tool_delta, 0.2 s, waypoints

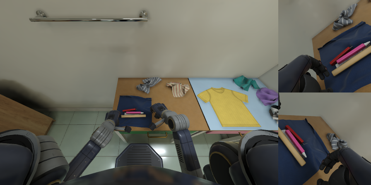R 103 590 245, -4 99 10, -36 -10 93, 19, tips 15 30 124, 24 64 125, 7 64 125, -10 40 66, -22 39 60. L -137 605 209, 1 99 10, 4 10 -99, 26, tips 15 -26 125, 23 -67 126, 7 -67 125, -10 -40 66, -22 -39 60. Base. Head 0 54. Camera 1448, 0 81 58, 100 0 0

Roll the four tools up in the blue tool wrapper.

R492517498501502486501t500500500i500500500m500500500r500500500l500501499 L509485495497499499501t500500500i500500500m500500500r500500499l500500500 B500500500 E499500
